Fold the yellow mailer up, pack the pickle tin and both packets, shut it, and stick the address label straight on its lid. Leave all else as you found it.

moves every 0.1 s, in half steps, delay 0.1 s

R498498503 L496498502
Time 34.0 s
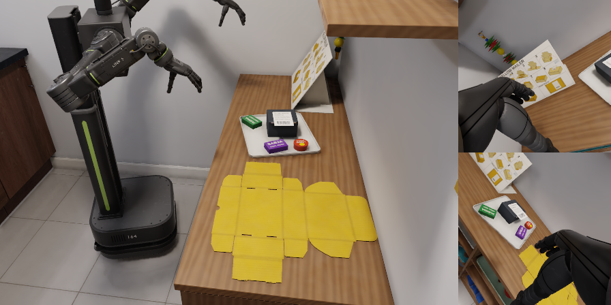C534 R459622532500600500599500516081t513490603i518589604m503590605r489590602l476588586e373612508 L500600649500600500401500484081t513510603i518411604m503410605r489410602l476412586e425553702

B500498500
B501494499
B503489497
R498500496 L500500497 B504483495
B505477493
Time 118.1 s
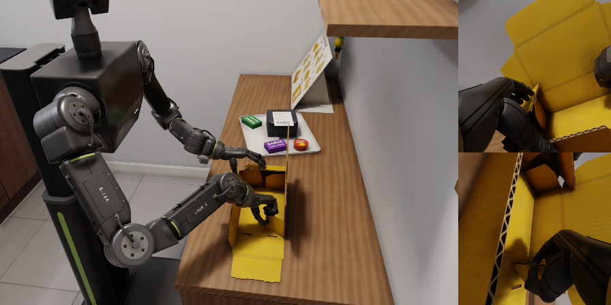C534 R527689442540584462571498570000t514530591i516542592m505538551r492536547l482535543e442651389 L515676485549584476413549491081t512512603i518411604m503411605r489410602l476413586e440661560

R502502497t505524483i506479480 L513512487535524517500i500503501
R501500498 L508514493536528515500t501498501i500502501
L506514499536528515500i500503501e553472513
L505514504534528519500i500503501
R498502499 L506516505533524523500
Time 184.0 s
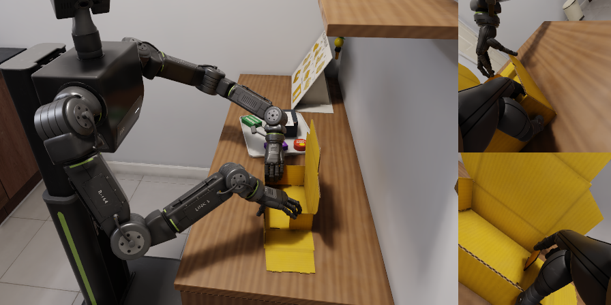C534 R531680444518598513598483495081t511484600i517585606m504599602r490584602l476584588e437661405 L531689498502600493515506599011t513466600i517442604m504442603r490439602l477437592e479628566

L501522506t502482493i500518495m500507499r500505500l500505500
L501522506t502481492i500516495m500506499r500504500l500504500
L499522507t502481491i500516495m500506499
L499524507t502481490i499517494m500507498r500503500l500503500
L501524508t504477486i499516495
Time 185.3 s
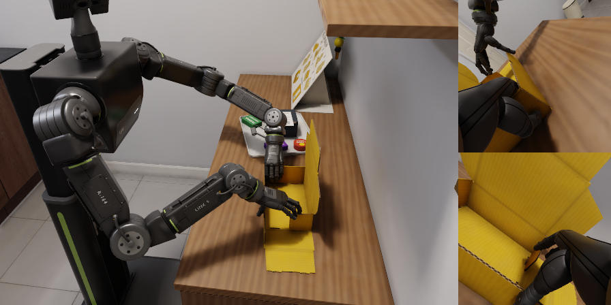C534 R531680444518598513598483495081t512484601i517585606m504600602r490584602l476584588e437661405 L531691500502600492516507598003t514460599i518444604m503445603r489445602l477445592e479629566

L501530506t502489495i499512497m500505499
L501530506t501491496i500511497l500502499
L498528506t501492497m501504499r500503499
L498530506i500510497
L499530507t501493497i500509498
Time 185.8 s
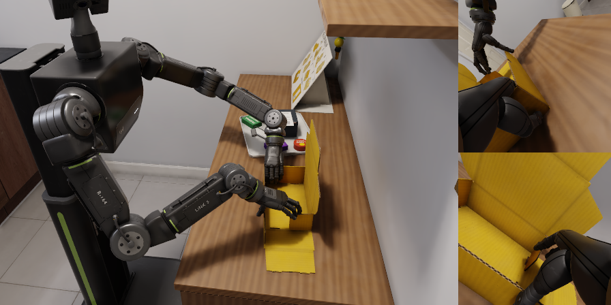C534 R531680444518598513598483495081t512484601i517585606m504600602r490584602l476584588e437661405 L531692500503600493516507598004t514461600i517444604m504444604r489446602l477446591e479630565

L499532507t501492497i500510498
L499532507m500504499
L499532507t500492497
L499534507
hold
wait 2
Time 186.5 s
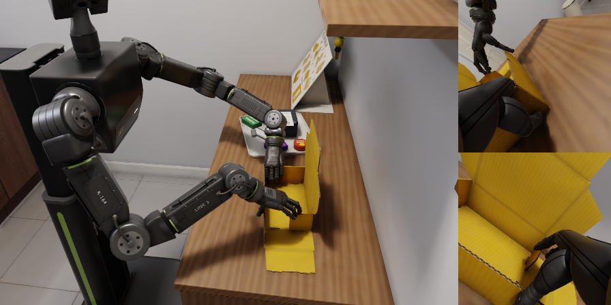C534 R531680444518598513598483495081t513485601i517585606m504600602r490584602l476584588e437661405 L531692500503600492516507598004t514462601i517445605m504445604r489446602l477446591e479630565

hold
hold
L498536509t500493498i500508498r500502500
L498538509t500494498m500503500
Lt500495499i500507499
L498540509t500496499i500506499
hold
L498542509t500497498m500502499
Li500505499
hold
Lt500497499
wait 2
R499492502t500505502i500498501m499490503 Lt500492497i500507498m500503499r500502499
R496472502499498504500t500508503i500497501m499489503 L498540509t501490496i500508498m500504499r500503499
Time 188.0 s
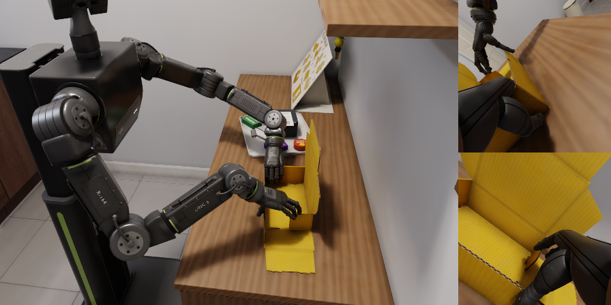C534 R531679444517598513598483495081t513486601i517584606m504599602r490584602l476584588e437661405 L531692499502600491516508598005t514463601i517445604m504445604r489446602l477446591e478631565

R498450509499492502500t500510503i500494500m500488503r500498500l500498501
R501440518498482499500t500509503i500494500m500493501r500497500l500497501 L498538509i500509498
R506452528495470496500t500508503i500495500r500497500 Lm500504499
R511474529495468496500t500502500i500502499m500496500r500496500l500497501
R510490520t500504499i500498499m500492500r500491500l501494502
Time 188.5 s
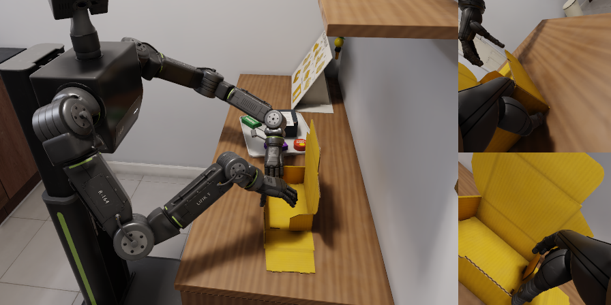C534 R530670447517598513598482509070t513499606i517577606m503585605r490580602l476580589e441658403 L531692499502600492516508598004t514462601i518445604m503445604r489446602l477446591e478630565

Rt500506499i500493499m500488500r500488500l501488502
Rt500509499i500490499m500488500r500489500 L498536509
Rt500511500i500494500m500488500r500495500l500493501
Rt500509500i500495500m500495500r500497500
Rt500504500m500495500 L503502502500500500500
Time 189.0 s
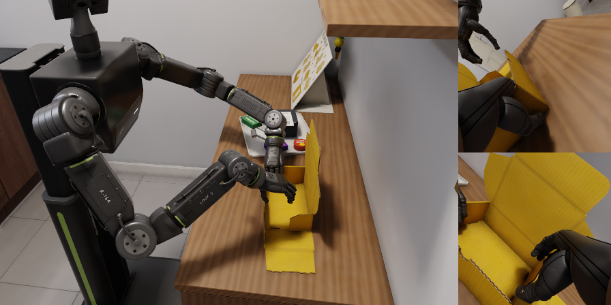C534 R531669448517598514597481513046t513510605i517568605m504569605r490568602l477568592e442658402 L531692499502600492516508598004t514462601i518445604m503445604r489446602l477446591e478630565

Ri500499500m500499500
Rt500509499i500495500m500496500
Rt501518497i500490499m500494499 Lt500489495m500504499
Rt501521495i500488498m500493498
Rt499494501i500503500m500501500
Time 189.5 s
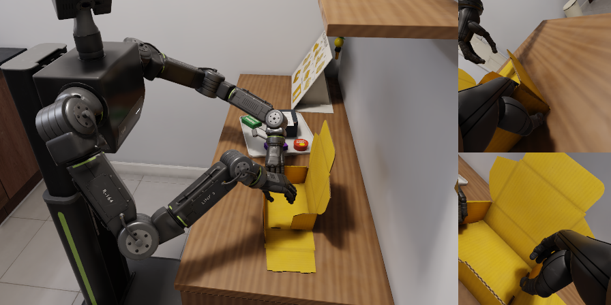C534 R532669449516598514597482513021t514527602i517558604m504562604r490567602l477568592e442658402 L532692500502600491516508598004t514463602i518445605m503446605r489447602l477446591e478630565

R501498506498494499500 L497510500
R503498512497484498500 L496520502
R505498519496476495500 L494528501503500500500
R507498521496474495500 L493538499
R510498526496468495500 L492540501506500499500
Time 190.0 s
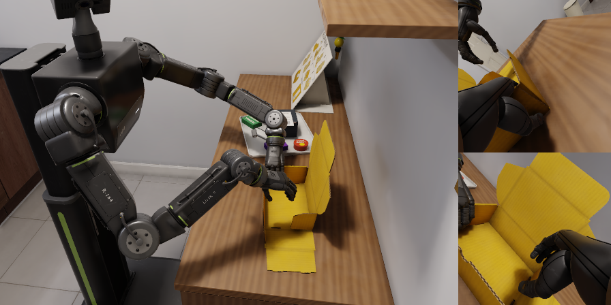C534 R532669451517598514595480524039t512514605i517565605m504566605r490567602l477568592e443656401 L532692499502600491516509598004t514463602i518446604m503446605r489447602l477446591e478631565

R516498532496462495500 L493540502
R519500535495458494500
R520498536496456492500
R519498537495454491500
R519498537496454492500
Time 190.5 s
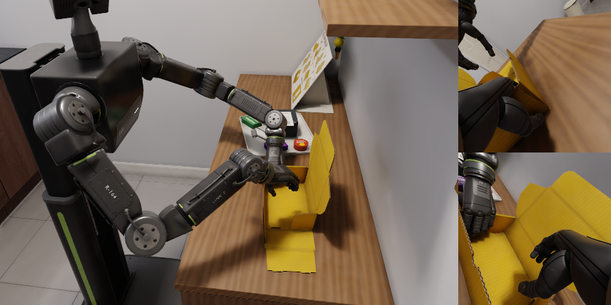C534 R535668458518597515583477552039t512513605i517565605m504566605r490566602l477568592e450652400 L532692499502600491515509598004t514463602i518446604m503447605r489447602l477446591e478631564

R519498537495454494500
R519498537495454494500
R521496539493454492500
R519496540495454491500
R519496540495454491500
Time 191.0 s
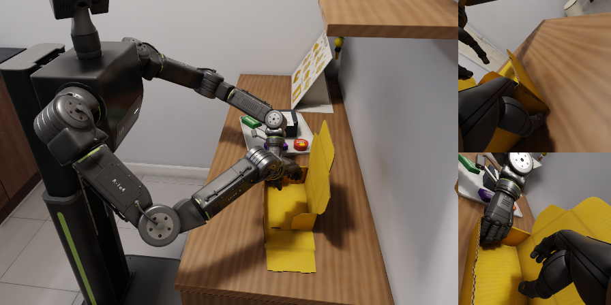C534 R539668467518597517559476577039t512513605i517565605m504566605r490566602l477568592e458646402 L532692499502600491515509598004t514463602i518446604m503447605r489447602l477446591e478631564

R518498539495454494500
R520502543495456494500
R522506550493456492500
R523514561495460494500
R524522574496468495500
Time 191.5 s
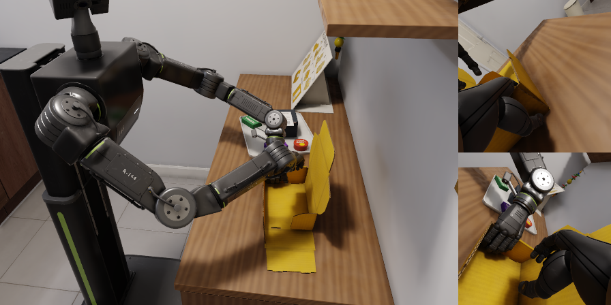C534 R543668477517597518530477593039t512513605i517565605m504566605r490566602l477568592e467639411 L532692499502600491515509598004t514463602i518446604m503447605r489447602l477446591e478631564

R522530576498480496500
R519530567
R512524547
R507514523498500499500
R504506508
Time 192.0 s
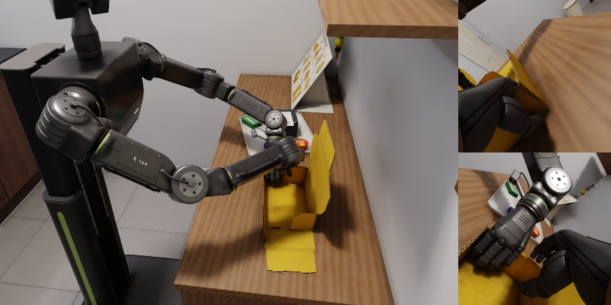C534 R546673489517597519521478595039t512513605i517565605m504566605r490566602l477568592e472635424 L532692499502600491515509598004t514463602i518446604m503447605r489447602l477446591e478631564

hold
hold
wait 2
R504504498
R506504499
hold
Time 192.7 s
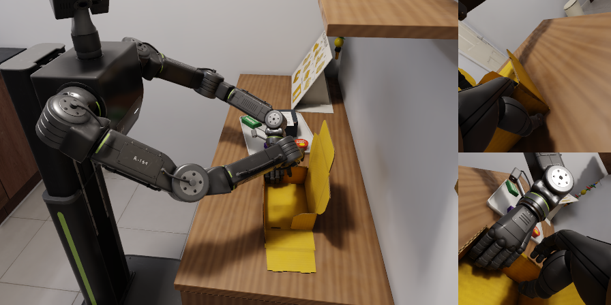C534 R546674489517597519521478595039t512513605i517565605m504566605r490566602l477568592e472635424 L532692499502600491515509598004t514463602i518446604m503447605r489447602l477446591e478631564

hold
hold
R503504500
R506512502
R508522503
R508526503
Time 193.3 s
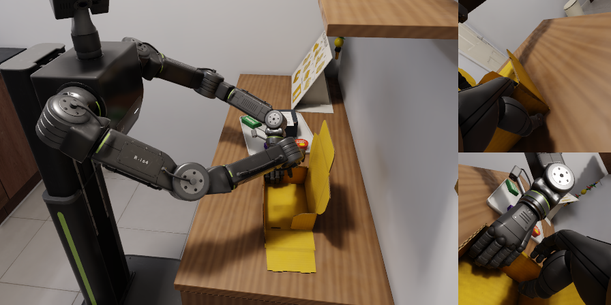C534 R547675489517597519521478595039t512513605i517565605m504566605r490566602l477568592e472635425 L532692499502600491515509598004t514463602i518446604m503447605r489447602l477446591e478631564

R506524502
R503524500
R503528500
R502530497
R502532497i501500501
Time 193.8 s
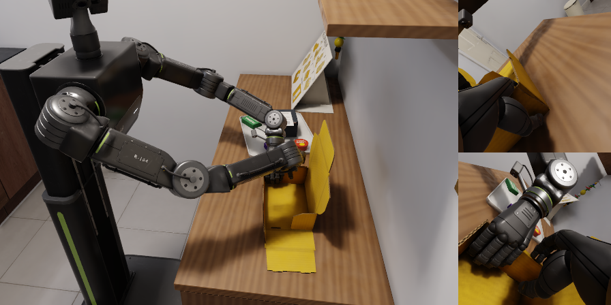C534 R547676490519596520520476595040t512513605i517566605m504566603r490566602l477568592e472635427 L531692499502600491515509598004t514463602i517446604m503447604r489447602l477446591e478631564

R502536497m500500503
Ri501499501
R503538500
Rm499499504
hold
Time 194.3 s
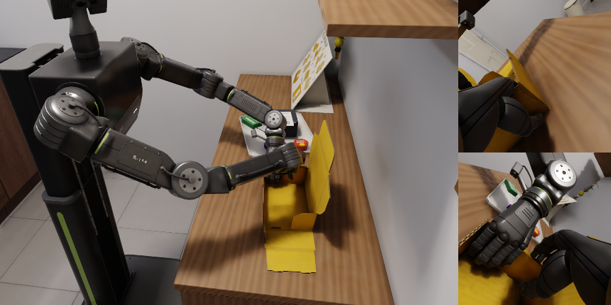C534 R547677490519596522520474594040t512513605i517566605m503566604r490566602l477568592e472635427 L531693499502600491515509598004t513463602i517446604m503447604r489447602l477446591e478631564

R504540498i501498500
R504540498
Ri502499500
Rm500501504
Rm500501505
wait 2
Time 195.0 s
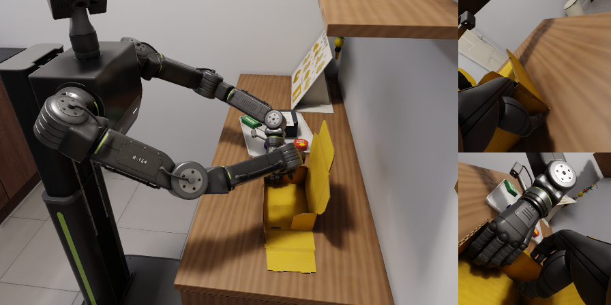C534 R547677490520595522520474594040t512513605i518566605m504565604r490566602l477568592e472635427 L531693499502600491515509599004t513464602i517446604m503447604r489447602l477446591e478631564

hold
Rm499502505
R504538498
R504534498 L496538502
R504526495 L496536502
R503506490m500503506e508490483 L496534502
R502488478492504507500i500499500m500503505e507490465 L498532503
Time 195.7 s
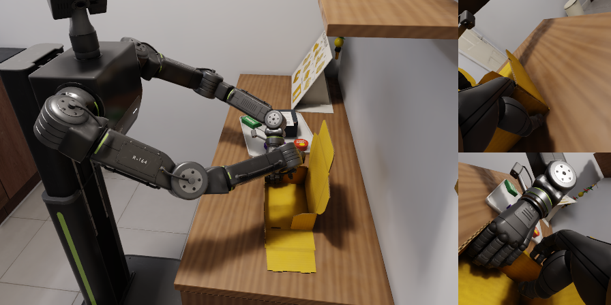C534 R547676490519596522520474595040t512513605i519566605m503565605r490566602l477568592e472635426 L531693499502600491515509598004t513464602i517447604m503447604r489447602l477446591e478631564

R496474454495514506500
R485464431499524507500i499500500
R473464408501536508500m500498498
R466476397503542510500i499501500m500498496
R465484395503546510500
